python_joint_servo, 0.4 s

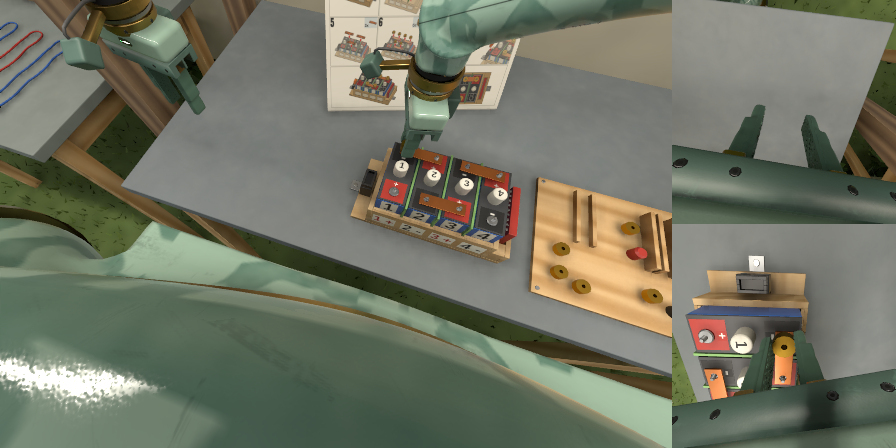R joints 117 4 -124 90 133 -70 168, 458 -2 112, 0 0 -100, 97 25 0, 23. L joints 91 80 -80 124 130 -115 74, 372 368 174, 0 0 -100, 13 99 0, 42. Torso joints 343. Base. Head 19 68. Camera 118 19 497, 36 12 -92, 32 -95 0
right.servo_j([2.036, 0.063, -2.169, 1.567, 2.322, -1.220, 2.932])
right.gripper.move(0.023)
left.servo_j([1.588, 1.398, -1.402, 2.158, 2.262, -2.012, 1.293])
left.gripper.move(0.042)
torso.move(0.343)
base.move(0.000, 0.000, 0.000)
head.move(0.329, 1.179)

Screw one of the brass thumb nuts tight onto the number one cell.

right.servo_j([2.037, 0.063, -2.173, 1.565, 2.325, -1.218, 2.947])
right.gripper.move(0.034)
left.servo_j([1.588, 1.397, -1.402, 2.157, 2.263, -2.013, 1.294])
